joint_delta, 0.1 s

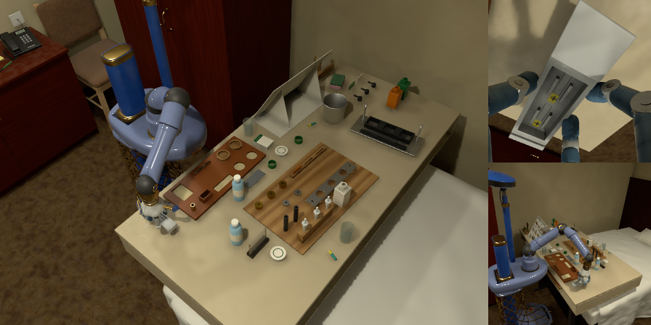R joints 11 51 -49 93 37 61 17, 396 -343 930, -12 3 -99, 2 -100 -3, 44, tips 0 -41 147, 19 14 144, -22 14 144. Torso joints 577. Base. Camera 1356 -792 2332, -47 47 -74, 74 67 -5

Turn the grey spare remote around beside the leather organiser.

R513515515498513489496484t500517496i501488498m498490498 B500500500
